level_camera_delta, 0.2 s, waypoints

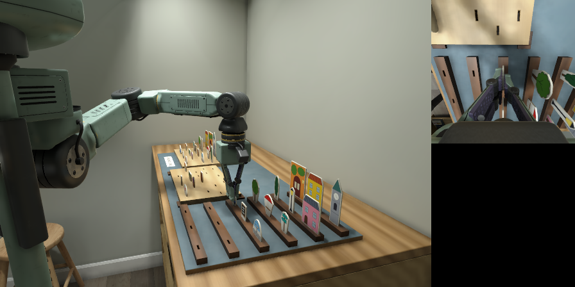R 45 306 696, 0 100 0, 96 0 27, 2. Base. Camera 369, 0 23 97, 100 1 0

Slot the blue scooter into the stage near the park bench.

R496475506500500500498 B500500500
